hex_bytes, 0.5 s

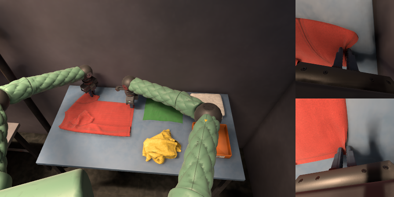R -115 1083 830, 0 100 0, 9 0 100, 11. L -390 1083 926, 0 100 0, 59 0 81, 11. Base. Camera 1097, -1 77 63, 100 1 0

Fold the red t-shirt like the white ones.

80980080C80B7FE7FFF3E7F18037FF80A7FA7FFF43800800800
